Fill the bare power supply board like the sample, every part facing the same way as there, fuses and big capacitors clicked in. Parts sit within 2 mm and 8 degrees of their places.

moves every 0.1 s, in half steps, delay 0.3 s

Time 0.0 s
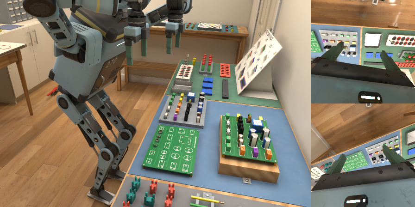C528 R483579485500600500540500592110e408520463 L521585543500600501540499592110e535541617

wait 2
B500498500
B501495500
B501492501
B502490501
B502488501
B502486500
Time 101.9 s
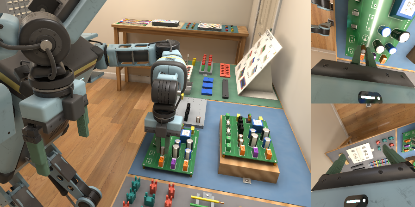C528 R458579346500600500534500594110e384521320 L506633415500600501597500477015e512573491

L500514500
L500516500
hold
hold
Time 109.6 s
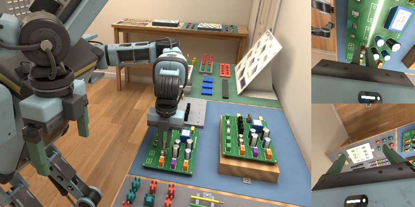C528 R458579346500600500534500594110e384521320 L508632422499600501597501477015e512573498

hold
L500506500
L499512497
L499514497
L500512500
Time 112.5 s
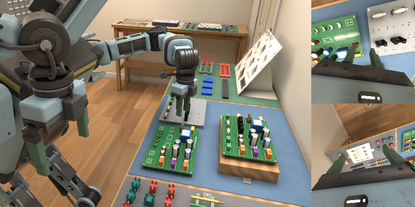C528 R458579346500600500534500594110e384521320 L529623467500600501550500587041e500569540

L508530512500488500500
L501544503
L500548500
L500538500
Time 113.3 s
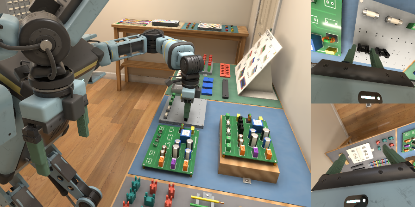C528 R458579346500600500534500594110e384522320 L533635477499600501523499597041e498575544

L500500500500500500495
hold
L500500500500500500495
hold
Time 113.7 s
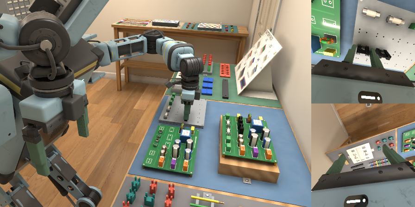C528 R458579346500600500534500594110e384522320 L533635477499600501523499597041e498575544

L500500500500500500495
hold
L500500500500500500495
L501496498500500500504
L499492497
L498484499
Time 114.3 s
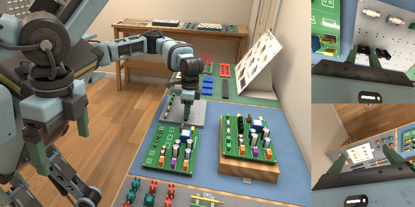C528 R458579346499600500534500594110e384522320 L533635477499600501523499597034e498575544

L499474497
L496456489
L489446475
L476454452e516474470
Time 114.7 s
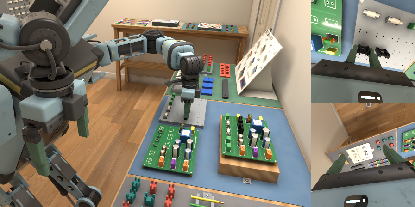C528 R458579346499600500534500594110e384522320 L533632476499600501523500597033e498574544

L467470432e523472455
L460486418
L457498410
L456500408
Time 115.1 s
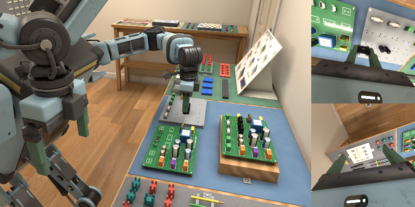C528 R458579346500600500534500594110e384521320 L528622466499600501523499597033e501568538

L457502410e526488424
L458506413
L460516418
L468530435
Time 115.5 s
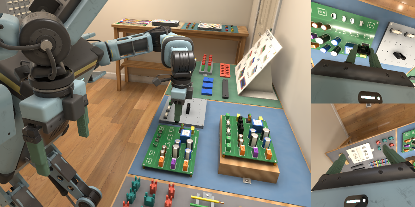C528 R458579346499600500534500594110e384521320 L519622447499600501523499597033e508566522

L479538455
L490534478
L497522492
L500510500
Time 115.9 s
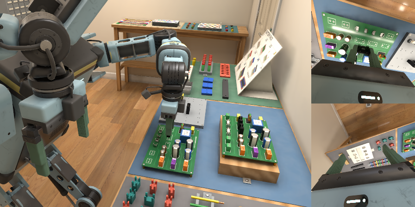C528 R458579345499600500534500594110e384521320 L512628432499600501523499597033e511568509

hold
hold
hold
L500506500
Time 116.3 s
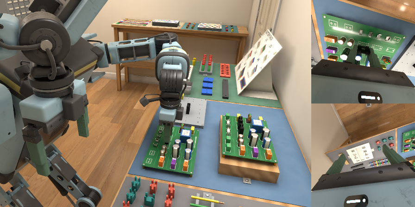C528 R458579346499600500534500594110e384521320 L511631431499600501523499597033e511570508

L500512500
L500514500
L500514500e500496496
L498514499e500496496
L500510500e501508498
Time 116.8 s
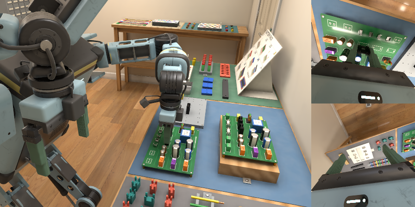C528 R458579346500600500534500594110e384521320 L512632431499600501523499597033e512571508

L500506500e501508498
hold
hold
L500502500500500500510
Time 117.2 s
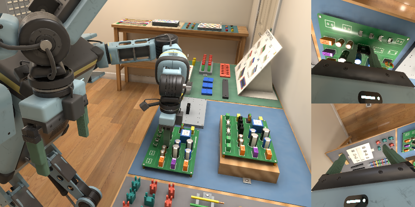C528 R458579346500600500534500594110e384521320 L511635431499600501523499597033e512571507

L500502500500500500506
hold
hold
L500498500
L500488500
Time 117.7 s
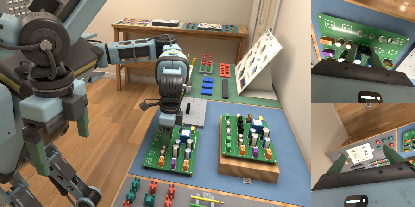C528 R458579346499600500534500594110e384521320 L511635431499600501523499597039e512571507

L500476500
L501458503
L503448508
L511456525
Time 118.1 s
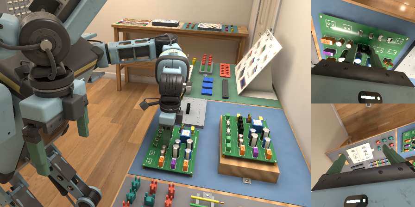C528 R458579346499600500534500594110e384521320 L511633431499600501523499597039e511570507

L520476544
L527490565e486494560
L532496578
L535498586
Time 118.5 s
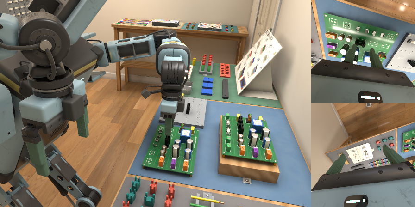C528 R458579345500600500534500594110e384521320 L514624437499600501523499597039e510567513

L537500587
L537500587
L535500586e468504565
L535500586
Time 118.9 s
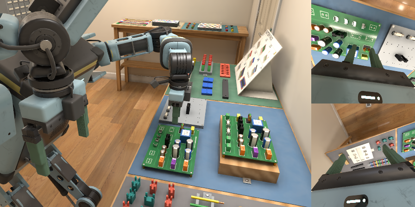C528 R458579346500600500534500594110e384521320 L521623455499600501523500597039e505568530

L538498585
L537500587
L534500584
L528502568
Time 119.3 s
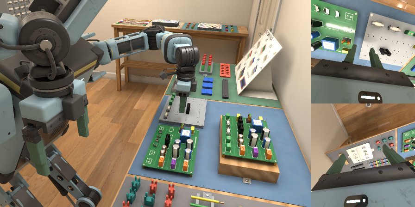C528 R458579346500600500534500594110e384521320 L529623474499600501523500597039e498570544

L522506552
L513518530e487504514
L505532513e495504506
L503542503e498508504
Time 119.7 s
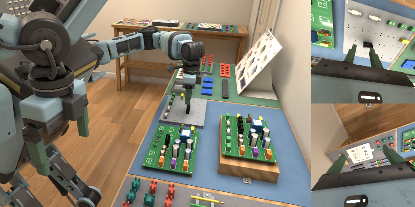C528 R458579346500600500534500594110e384521320 L536624489499600501523500597039e492573552

L502546501
L500538500
L500524500
hold
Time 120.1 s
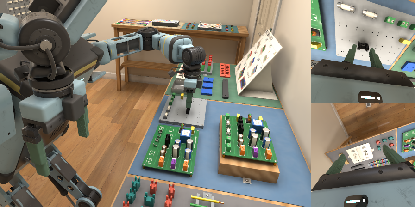C528 R458579346499600500534500594110e384521320 L537632491499600501523499597039e492574553

L500502500
hold
hold
L500500500500500500495
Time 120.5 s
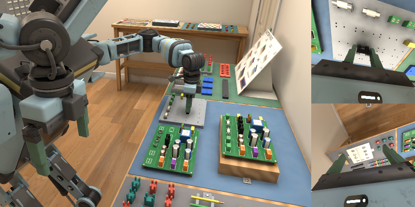C528 R458579346500600500534500594110e384521320 L537635491499600501523499597039e492575553

hold
L500500500500500500495
hold
L500500500500500500495
L500500500500500500504
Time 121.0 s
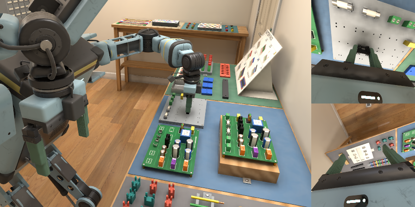C528 R458579346500600500534500594110e384521320 L537635491499600501523499597034e492576553

L500498500
L501496498
L499488497
L498478499
L496466494
L492452483
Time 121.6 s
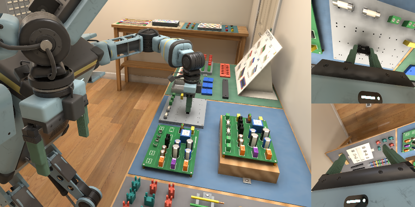C528 R458579346499600500534500594110e384521320 L537634491499600501523499597033e492575553

L482454461
L472470437
L462488419e531484457
L457496410e534484450
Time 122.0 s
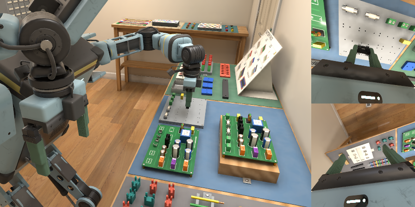C528 R458579346500600500534500594110e384521320 L535625487499600501523499597033e493573551

L457498406e535482441
L456500403
L457502406
L458506408
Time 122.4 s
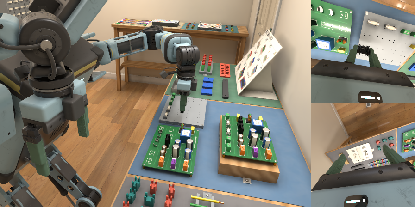C528 R458579346499600500534500594110e384521320 L526623468499600501523499597033e500569540

L463514422
L472528441e518504451
L483532466e512506468
L493526486
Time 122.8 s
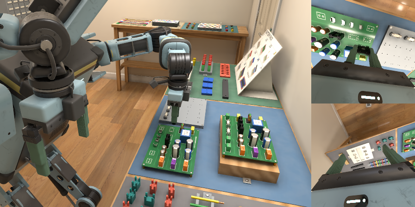C528 R458579346499600500534500594110e384521320 L517625448499600502523499597033e508568524

L499516497
hold
hold
hold
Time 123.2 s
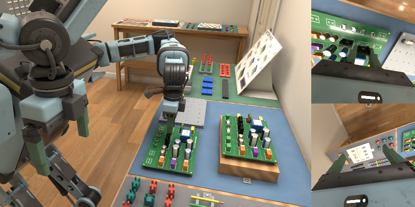C528 R458579346500600500534500594110e384521320 L514630443499600501523499597033e509569519

L500506500
L500512500
L498514499
L498512499
L500512500
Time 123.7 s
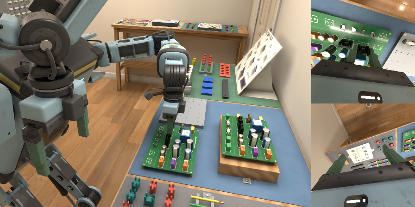C528 R458579346500600500534500594110e384521320 L514632443499600501523499597033e509570520

L500512500
L500508500
hold
hold
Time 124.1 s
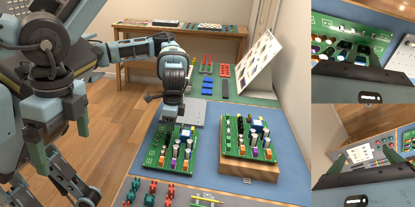C528 R458579346500600500534500594110e384521320 L514635443499600501523499597033e509572519

L500502500500500500510
L500502500500500500506
hold
hold
L500494500
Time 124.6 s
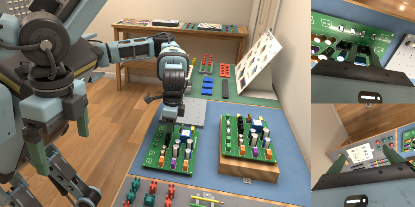C528 R458579346500600500534500594110e384521320 L514635443499600501523499597041e509572519

L500482500
L500468500
L500456500
L501458507
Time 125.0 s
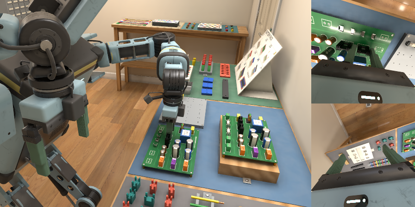C528 R458579346499600500534500594110e384521320 L514633443499600501523499597039e509571519

L505474518
L509490537500500500495e488492532
L515496559e480494554
L519498579
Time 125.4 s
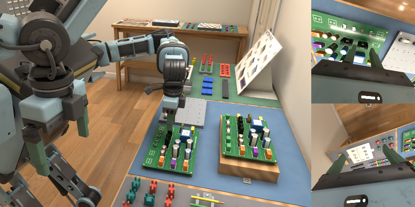C528 R458579345500600500534500594110e384521320 L515626445499600501523499597039e508568521

L522500591
L522502596
L520500595
L521500593
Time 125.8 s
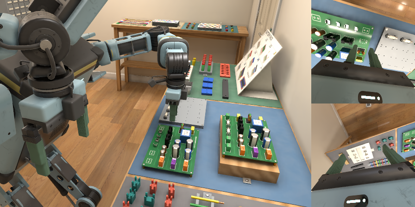C528 R458579346500600500534500594110e384521320 L519625461499600501523500597034e502569536

L523500594e452510562
L522500596e450508556
L522500596e450512552
L522500596e450514547
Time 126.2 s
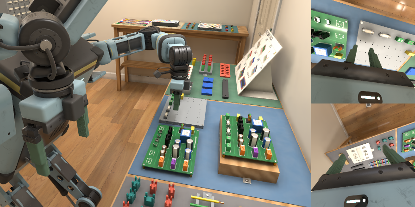C528 R458579346500600500534500594110e384521320 L523625482499600500523500597034e492572552

L523498594e452512542
L523498594e455512537
L521500593e457510531
L519502583
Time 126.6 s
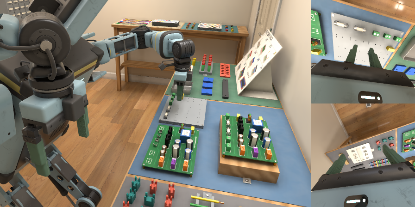C528 R458579346499600500534500594110e384521320 L528625501499600500523500597034e483574561

L515504568
L510514546
L505528522
L503540508
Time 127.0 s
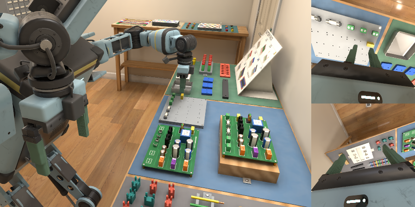C528 R458579346500600500534500594110e384521320 L532625520499600500523500597034e474577568

L502548501
L500544500
L500530500
L500516500
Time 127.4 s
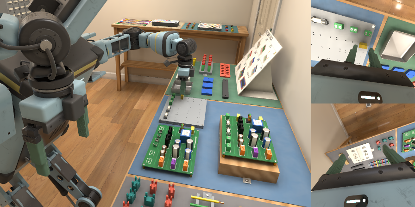C528 R458579346500600500534500594110e384521320 L533633525499600501523500597034e471579569

hold
hold
hold
L500500500500500500495
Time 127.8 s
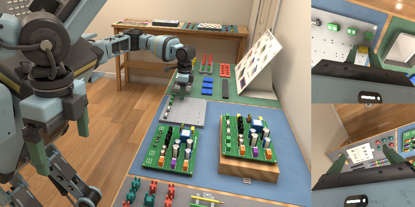C528 R458579346500600500534500594110e384521320 L533638525499600501523500597034e471579569

hold
L500500500500500500495
L500500500500500500495
hold
L500500500500500500495
hold
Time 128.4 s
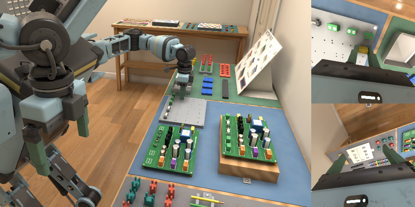C528 R458579346500600500534500594110e384521320 L533638525499600501523500597026e471579569

L500500500500500500495
L500498500500500500504
L501496498
L501490498
L500484500
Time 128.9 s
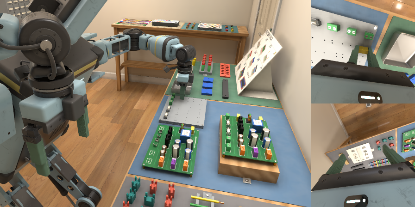C528 R458579346500600500534500594110e384521320 L533638525499600501523499597025e471579569

L498474495
L495466482
L491470461
L484482438
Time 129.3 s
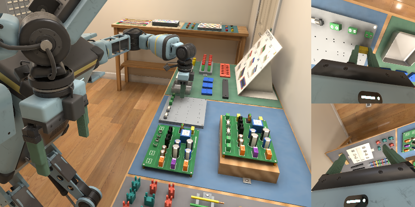C528 R458579346499600500534500594110e384521320 L533634524499600501523500597025e472579569

L482492419
Re500502500 L480498409e540486470
L477500406e544482465
L477500406e547486460
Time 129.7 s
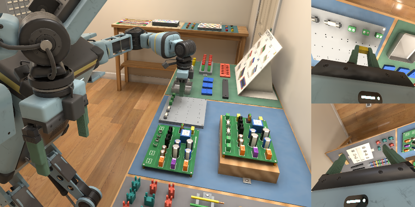C528 R458579346499600500534500594110e384521320 L530629511499600501523499597025e477577566

L478500404e549488454
L478500404e552488449
L478500404e551486442
L477500406
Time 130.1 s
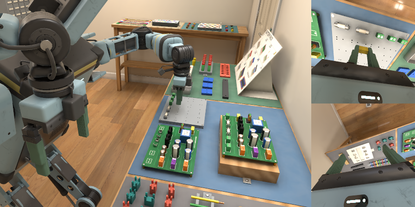C528 R458579346499600500534500594110e384521320 L525630491499600501523499597025e487574557

L477500406
L478502409
L482508424
L486514443
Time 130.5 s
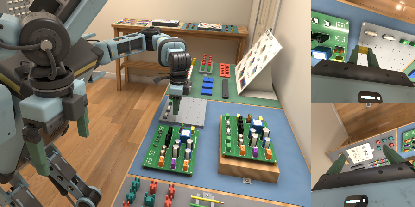C528 R458579346499600500534500594110e384521320 L521629472499600501523499597025e496572547

L492516465e516496470
L498514486e506498483
L499508497
L500504500
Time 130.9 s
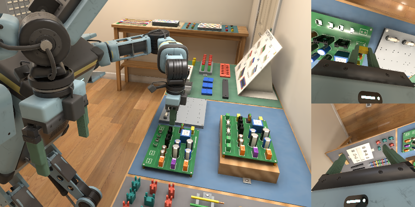C528 R458579346499600500534500594110e384521320 L517632456499600501523499597025e505571532

hold
hold
hold
L500506500
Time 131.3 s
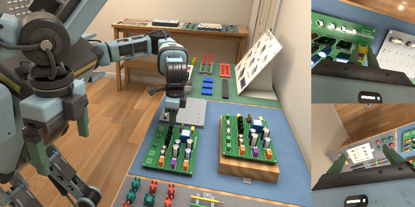C528 R458579346499600500534500594110e384521320 L517633456499600501523499597025e505572531

L500512500
L498514499
L498512499
L500512500
L500512500
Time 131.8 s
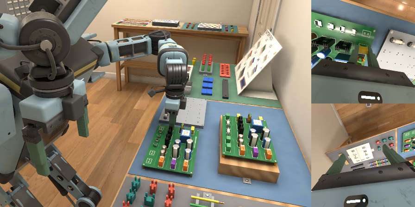C528 R458579346499600500534500594110e384521320 L517635456499600501523499597025e505572531

L500508500
hold
hold
L500502500502500501510
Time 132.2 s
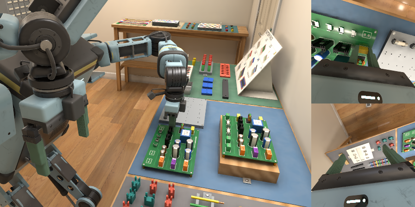C528 R458579346500600500534500594110e384521320 L517637456499600501523499597025e505574531

L500502500502500501506
hold
hold
L500494500
L500482500
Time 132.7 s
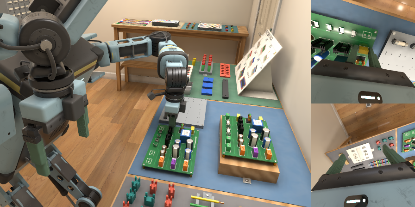C528 R458579346499600500534500594110e384521320 L517638456499600502523499597031e505574531

L501468503
L500456504
L500458520500500500496
L502474543
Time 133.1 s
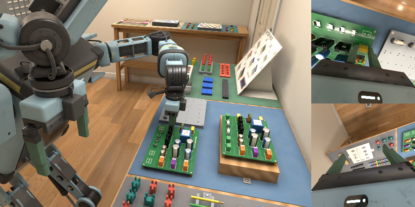C528 R458579346499600500534500594110e384521320 L517635456499600502523499597031e505573531

L506488569e466496559
L508496589
L506500602
L506500608
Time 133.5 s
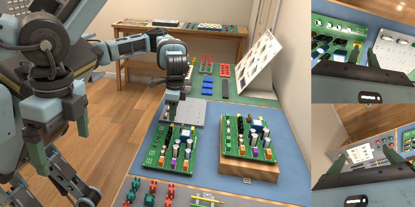C528 R458579345499600500534500594110e384521320 L518627465499600502523499597027e501570539

L508500609500500500500
L507500606
L507500606
L507500606
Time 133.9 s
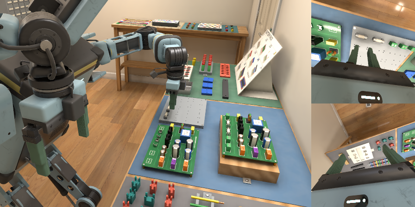C528 R458579346500600500534500594110e384521320 L519627488499600501523499597027e487574558

L507500596
L505500575
L503506552
L501518527
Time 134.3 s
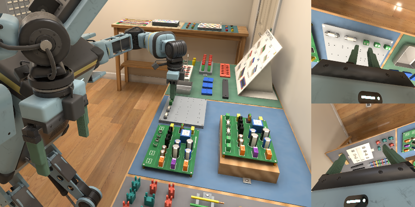C528 R458579346500600500534500594110e384521320 L520627511499600501523500597027e472578569

L502530510
L501542503
L501540498
L501528498
